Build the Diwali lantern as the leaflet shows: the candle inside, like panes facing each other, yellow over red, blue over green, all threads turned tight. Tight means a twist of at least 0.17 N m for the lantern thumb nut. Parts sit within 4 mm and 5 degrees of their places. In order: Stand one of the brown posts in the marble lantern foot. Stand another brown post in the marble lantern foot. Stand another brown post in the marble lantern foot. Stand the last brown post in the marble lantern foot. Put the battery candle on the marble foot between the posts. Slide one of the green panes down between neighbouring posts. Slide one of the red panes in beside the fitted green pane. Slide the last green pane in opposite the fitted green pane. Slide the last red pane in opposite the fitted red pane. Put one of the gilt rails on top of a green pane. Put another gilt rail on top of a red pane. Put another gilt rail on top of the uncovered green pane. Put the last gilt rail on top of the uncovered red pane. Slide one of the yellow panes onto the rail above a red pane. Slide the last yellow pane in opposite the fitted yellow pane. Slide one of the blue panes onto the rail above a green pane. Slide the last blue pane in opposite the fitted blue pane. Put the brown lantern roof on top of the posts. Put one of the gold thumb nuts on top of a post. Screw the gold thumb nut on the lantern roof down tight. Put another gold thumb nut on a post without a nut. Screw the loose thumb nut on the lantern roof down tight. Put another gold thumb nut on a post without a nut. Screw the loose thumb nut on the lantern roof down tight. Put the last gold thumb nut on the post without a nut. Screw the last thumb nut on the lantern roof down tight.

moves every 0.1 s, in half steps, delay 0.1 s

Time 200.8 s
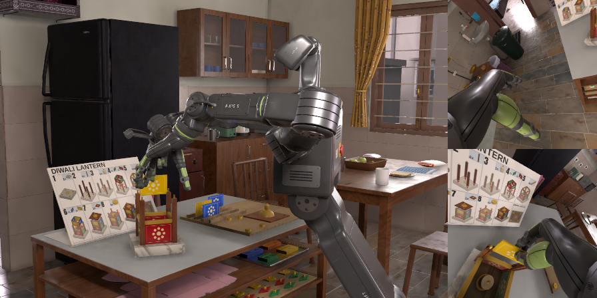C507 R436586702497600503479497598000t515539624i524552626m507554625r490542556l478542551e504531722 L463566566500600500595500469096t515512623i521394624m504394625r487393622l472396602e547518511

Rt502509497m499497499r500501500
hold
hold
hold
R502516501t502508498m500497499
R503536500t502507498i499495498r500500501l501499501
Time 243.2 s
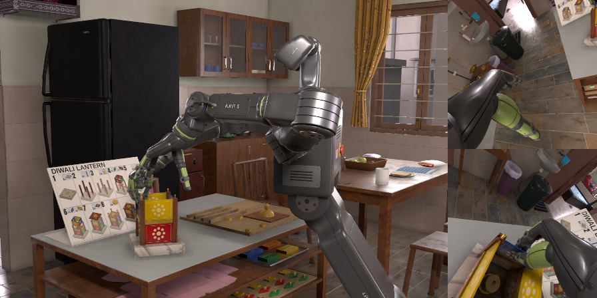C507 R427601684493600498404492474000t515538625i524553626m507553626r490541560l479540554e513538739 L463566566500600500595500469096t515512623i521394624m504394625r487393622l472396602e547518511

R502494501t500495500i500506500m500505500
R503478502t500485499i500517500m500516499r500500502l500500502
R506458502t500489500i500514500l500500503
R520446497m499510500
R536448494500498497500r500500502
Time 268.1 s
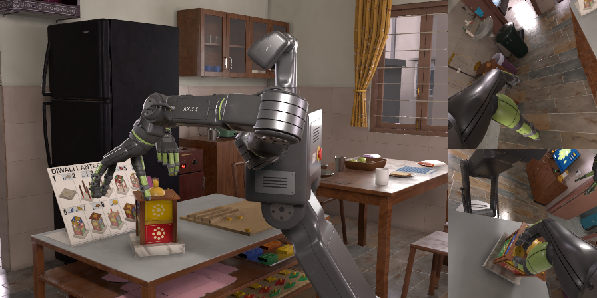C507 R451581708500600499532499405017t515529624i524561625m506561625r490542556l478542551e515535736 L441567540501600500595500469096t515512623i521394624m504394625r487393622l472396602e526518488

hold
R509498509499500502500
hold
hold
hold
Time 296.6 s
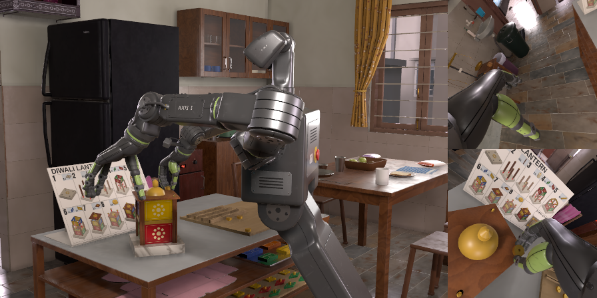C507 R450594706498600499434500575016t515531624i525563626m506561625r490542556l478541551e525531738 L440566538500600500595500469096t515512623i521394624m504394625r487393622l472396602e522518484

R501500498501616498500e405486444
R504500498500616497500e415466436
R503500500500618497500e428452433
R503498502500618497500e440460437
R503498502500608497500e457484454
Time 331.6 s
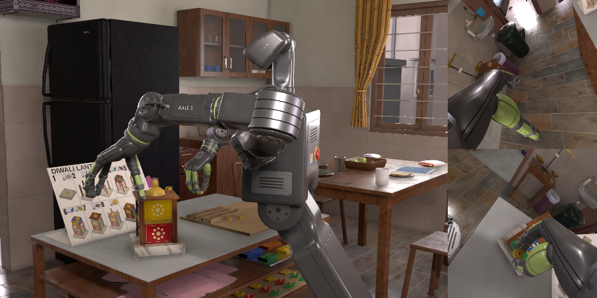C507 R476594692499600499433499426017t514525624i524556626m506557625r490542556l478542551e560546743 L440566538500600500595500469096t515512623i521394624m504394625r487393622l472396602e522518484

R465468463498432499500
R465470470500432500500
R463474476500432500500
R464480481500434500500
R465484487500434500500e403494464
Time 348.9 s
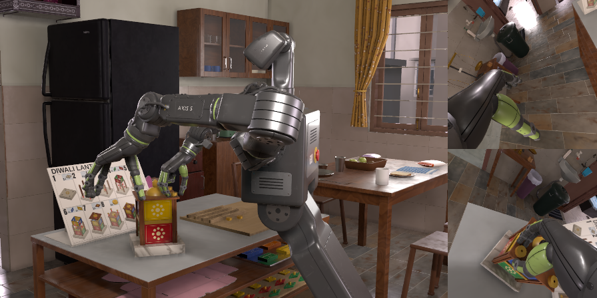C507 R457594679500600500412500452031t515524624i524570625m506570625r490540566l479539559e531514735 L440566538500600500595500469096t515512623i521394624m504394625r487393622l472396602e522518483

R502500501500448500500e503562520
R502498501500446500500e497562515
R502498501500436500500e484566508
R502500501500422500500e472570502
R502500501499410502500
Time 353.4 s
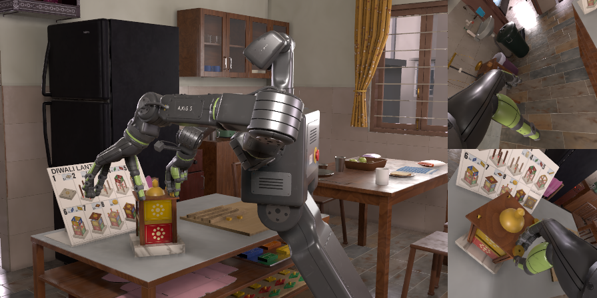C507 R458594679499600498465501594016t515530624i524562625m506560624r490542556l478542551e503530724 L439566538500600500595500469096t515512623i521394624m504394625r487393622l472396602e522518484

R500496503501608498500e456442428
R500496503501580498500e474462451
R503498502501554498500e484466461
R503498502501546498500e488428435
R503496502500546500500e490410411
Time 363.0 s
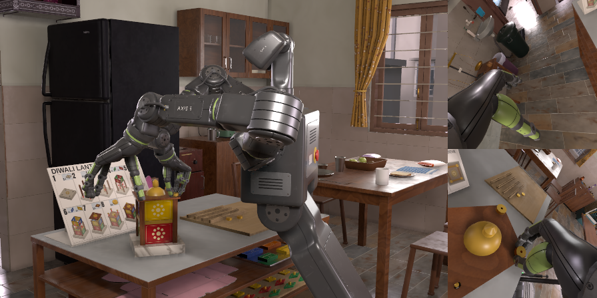C507 R458594679499600500552501585017t515530624i524560625m506564625r490543556l478542551e491501695 L439566538500600500595500469096t515512623i521394624m504394625r487393622l472396602e523518484

R504500501500398500500t499494500i500508500m500506500r500499501l500500501e527518562
R502500501499386502500t499494500i500509500m500505500r500498503l500498504e538538587
R502500504499384502500t500497500i500506500r500499503l500499503e552532589
R503498502499384502500r500499506l501498505e567530588
R503498500500382500500i499500500l500500503e586544597
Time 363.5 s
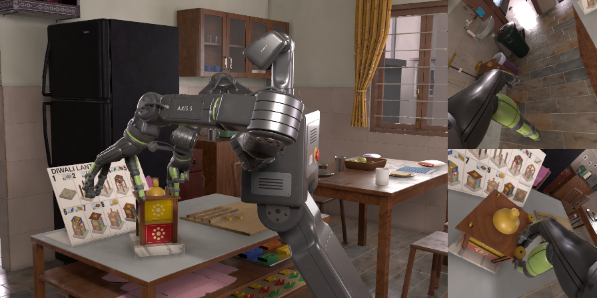C507 R458594679499600499462500593031t515524624i524570625m506570625r490541559l478540554e500507713 L439566538500600500595500469096t515512623i521394624m504394625r487393622l472396602e522518484

R503500500500382500500r500499503l500500503
R503500502499388502500r500500502l500500502
R502498504499394502500r500500502
R500498503499410502500r500500502e574508534
R499498502499428502500r500500502l501500501
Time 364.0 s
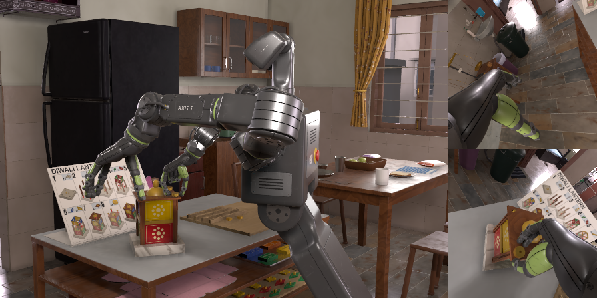C507 R458594679500600500401500512031t515524624i523570625m506570625r490541564l478540558e525516734 L440566538500600500595500469096t515512623i521394624m504394625r487393622l472396602e523518484

R500500500497436500500
R500500503498440499500r500499501
R499498504500444500500l500499501e507496500
R499498502499448502500e506524509
R500498503499448502500e505550516
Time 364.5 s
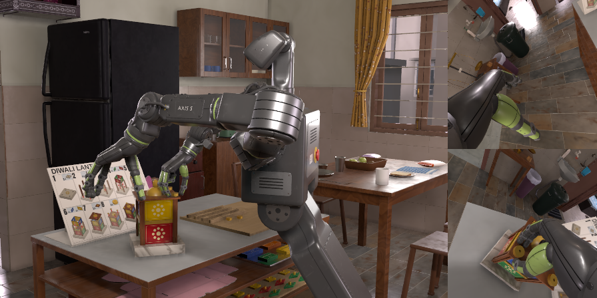C507 R458594680500600500412500453031t515524624i523570625m506570625r490540566l479540559e532514736 L440566538500600500595500469096t515512623i521394624m504394625r487393622l472396602e523518484

R500498503500448500500e504558518
R502500501500444500500e493564513
R503500500500430500500e478572506
R500498500500416500500e464564499
R500500500499404502500
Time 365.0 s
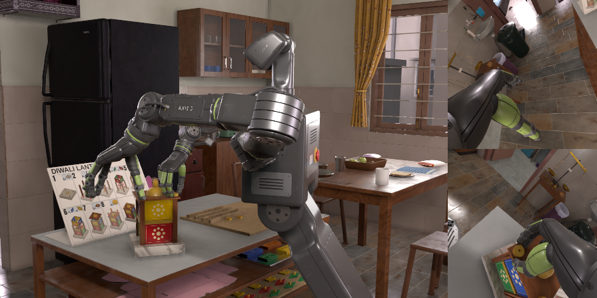C507 R458594680500600500449500414031t515524624i523570625m506570625r490540566l478539560e531530739 L440566538500600500595500469096t515512623i521394624m504394625r487393622l472396602e523518484

R501500498499392502500
R501498498502384501500
R501498498502382501500e404502448
R500498500502382501500e407492440
R502498501503382500500e414484435
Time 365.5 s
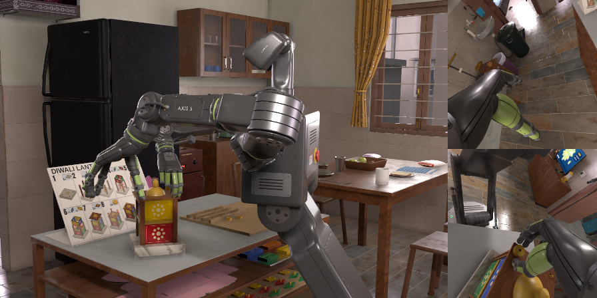C507 R457594679499600499545500411031t515524624i523570625m506570625r490540566l478539560e510538731 L439566538500600500595500469096t515512623i521394624m504394625r487393622l472396602e522519484

R502500501503408500500
R502498501503454500500
hold
hold
hold
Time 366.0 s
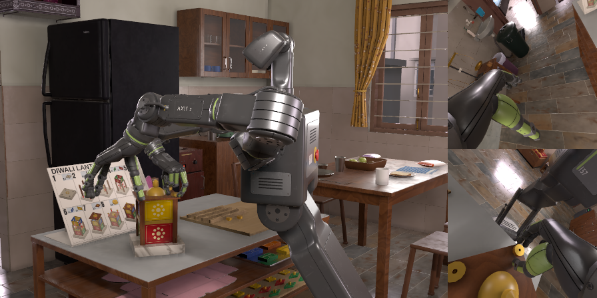C507 R457594679499600499590500456031t515524624i523570625m506570625r490540566l478539560e498536721 L439566538500600500595500469096t515512623i521394624m504394625r487393622l472396602e523518484

hold
hold
R502500501
hold
hold
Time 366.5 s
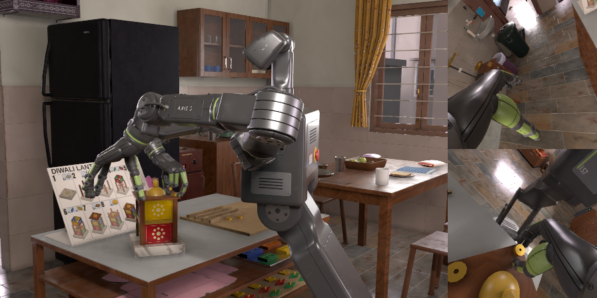C507 R457594679499600500589500455031t515524624i523570625m506570625r490540566l478539560e498536721 L439566538500600500595500469096t515512623i521394624m504394625r487393622l472396602e523518484

hold
R503498502500506500500t500509500i500490500m500495500
R504498501500514500500
R504498501499522502500t500504500i500495500m500495500
R503498502499534502500t500498500i500499500m500495500e522494518
R503498502500558500500t501500500i500498500m500499500
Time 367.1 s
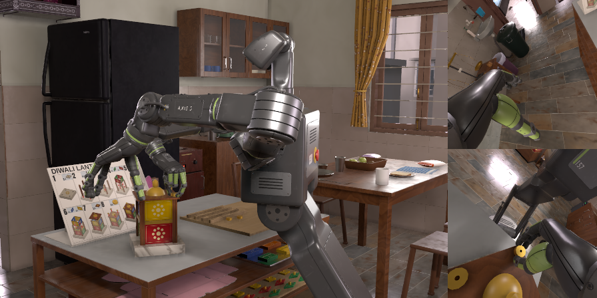C507 R457594679499600500585501447019t515530624i524563626m506565625r490540566l478539560e500536723 L439566538500600500595500469096t515512623i521394624m504394625r487393622l472396602e523518484

R503498502500582500500t501507499i500495499m500498499r500501499l501500499
R503500502499600502500t502514497i499493498m500496498r500500497l501500497e574498551
R502500504499610502500t502517495i499492497m500493497
R503500502499616502500t503515495r500500497
R502498501499614502500t503515496i498491498m500491497r500500497l501501497e589484537
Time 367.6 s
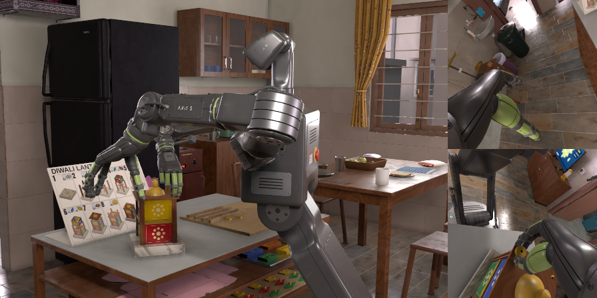C507 R458594680499600500522500403017t514531624i524561625m506564625r490540564l479539557e515535734 L439566538500600500595500469096t515512623i521394624m504394625r487393622l472396602e523518484

R502498501499600502500
R502498501499586502500r500500497e554474514
R500500503499578502500i498492497r500501497l500500498
R500500503499572502500e526472502
R503500502500566500500t502511497i499494498m500494498r500501497l500500498
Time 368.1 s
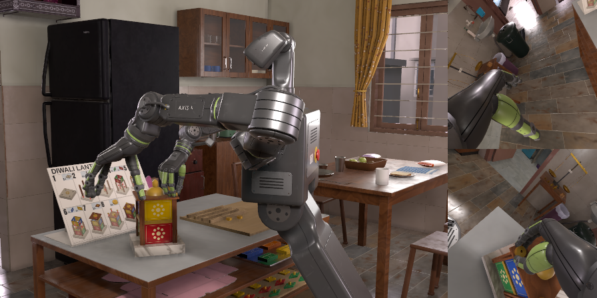C507 R458594680499600500438499422016t514531624i524560626m506564625r490540560l479540554e533530740 L440566538500600500595500469096t515512623i521394624m504394625r487393622l472396602e523518484

R503500502500562500500t502512496m500494497l500501498e510506503
R502500501500564500500t502511497r500501498e502532504
R500500503500574500500m499494498e489536502
R500500503500580500500t502512497i498493498m499493498r499501499l500501499
R499500502500586500500t503514496r499502499
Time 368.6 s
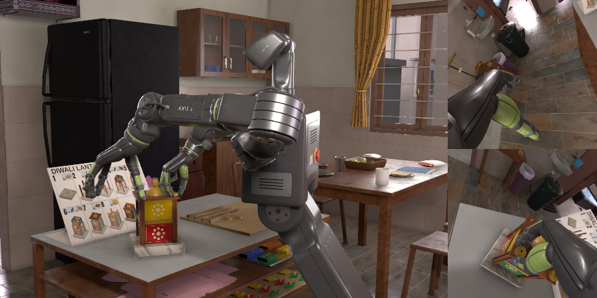C507 R458594680499600500404499473017t514531624i525560626m506564625r490541557l479541551e535532741 L440566538500600500595500469096t515512623i521394624m504394625r487393622l472396602e523519484

R499500502500596500500t503516495i498492497m500492497
R500500503500604500500e400494457
R500500503500612500500m500493497
R500500503500616497500e389496435
R503500500500616497500e397464421
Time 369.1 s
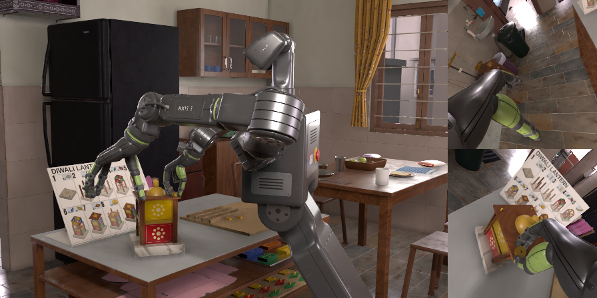C507 R458594680498600499420499560016t515531624i524560625m506563625r490543556l478542551e514533733 L440566538500600500595500469096t515512623i521394624m504394625r487393622l472396602e522518484

R503500500501616498500e413426412
R503500502501618498500e433420412
R503498502500608497500t502515496i498493498e454440427
R503498500498576499500e474464451
R503498502500548500500t503512497i498494499m500494498e486480472
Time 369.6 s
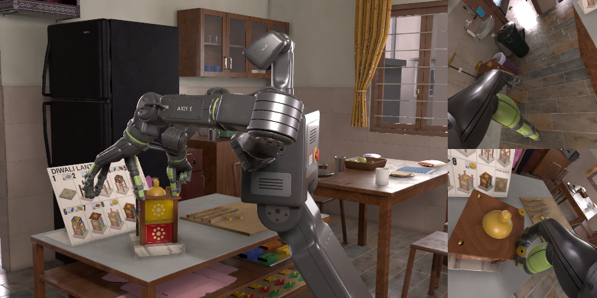C507 R458594679499600499514501599016t514531624i524560625m506564625r490543556l478542551e494518712 L439566538500600500595500469096t515512623i521394624m504394625r487393622l472396602e522518484

R504500501500536500500t504512497e489466465
R504500501500534500500t506514496i498494498e491428437
R503500500498534499500t508516495i498494497m500493497e492422425
R503498500500492500500i498493497m500492497e500522517
Rt510517495m500493497
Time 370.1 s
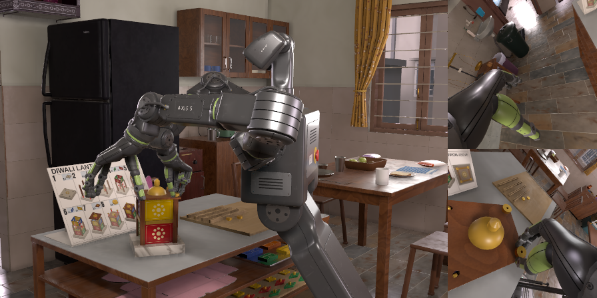C507 R458594679499600499550501587017t510530624i524560626m506564625r490543556l478542551e491504699 L440566538500600500595500469096t515512623i521394624m504394625r487393622l472396602e523518484

Rt505514496i498490497
Rm500495498
hold
Rt502512497i499492498m500497499
Rt502511497
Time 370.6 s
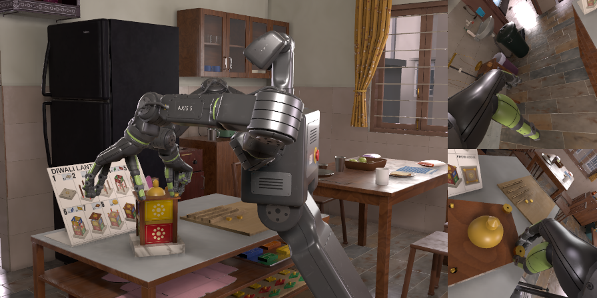C507 R458594679499600500541501591016t516531624i524562626m506562625r490543556l478542551e492511705 L440566538500600500595500469096t515512623i521394624m504394625r487393622l472396602e522518484

R502498501500496500500t501506498i499495498m500498499
R502500501500486500500t500501500i499499500m500499500
R502500501500466500500t500498500i499502500m500502500
R500498503500438500500t500497500i500504500m500504500
R502500504500414500500t499494500i500508500m500507500r500499501l500499501
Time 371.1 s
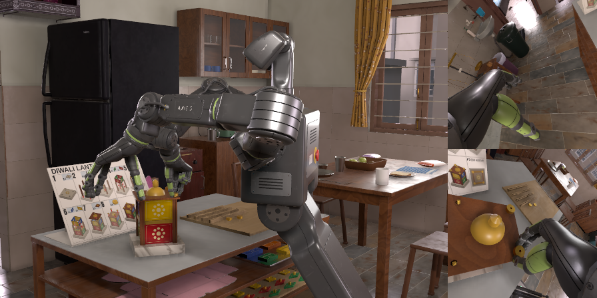C507 R458594679499600500529500596019t517529625i524563626m506563625r490543556l478542551e492511706 L439566538500600500595500469096t515512623i521394624m504394625r487393622l472396602e522518484

R503500502498398499500t499494500i500508500m500506500r500499502
R504500501498390499500t499496500r500498506l500499504e554502561
R503500502499388502500t499499500i500504500m500501500r500499504l501499504
R502500501499388502500r500497504l501499506e584530585
R502500501500390500500r500499505
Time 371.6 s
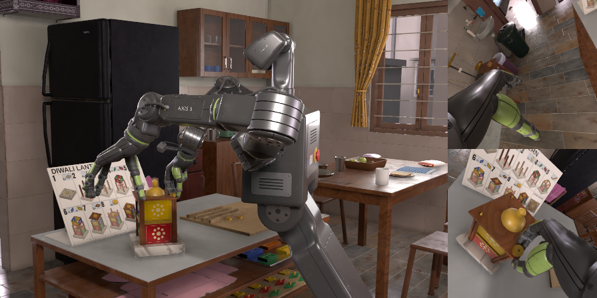C507 R458594679499600500440500580033t516523624i523571626m506570625r490541560l478540554e505510719 L440566538500600500595500469096t515512623i521394624m504394625r487393622l472396602e522519484

R502500501500392500500i500499500l501499504
R502500501497398500500l500500502
R502500501497406500500i501498499e575508532
R502500501499422502500r500500501 L502498501
R499500502500440500500
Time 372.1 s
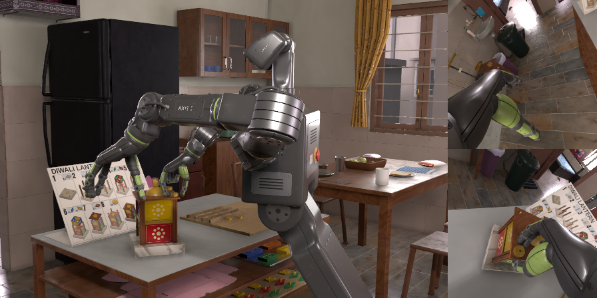C507 R458594679500600500400500494032t515523624i523571625m506570625r490540565l478539559e528516735 L440566538500600500595500469096t515512623i521394624m504394625r487393622l472396602e523519484

R499500502498450499500
R499498502498452499500i499500501e506492499
R499498504500450500500e506520509
R498500503499448502500e506550519
R500500503499448502500e505564521
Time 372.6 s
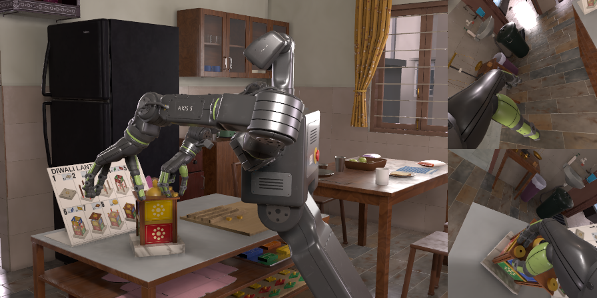C507 R458594679500600500416500446031t515523624i524570625m506570625r490540566l478539559e532515736 L440566538500600500595500469096t515512623i521394624m504394625r487393622l472396602e522518483

R502498501500448500500e497566515
R503500500500442500500e490562510
R503500500500424500500e472564502
R502500501502406501500
R500500500500394500500
